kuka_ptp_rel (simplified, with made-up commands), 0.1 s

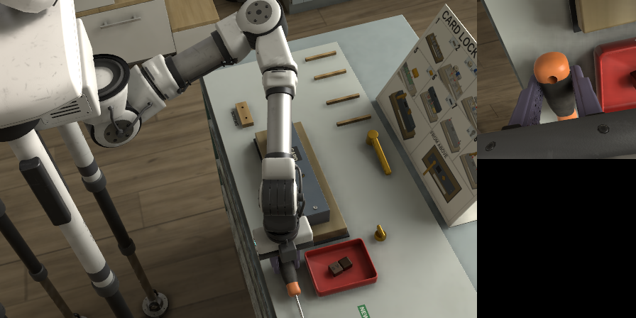R joints -14 107 105 125 85 65 -18, 516 -294 891, 0 -6 -100, 100 0 0, 32. Torso joints 668. Base. Camera 374 -911 2013, 8 64 -77, 97 -24 -10

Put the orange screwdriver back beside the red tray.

PTP_REL {A1 0.79, A2 0.04, A3 0.52, A4 -0.35, A5 -0.06, A6 0.53, A7 -0.35}
GRIP(22.6)
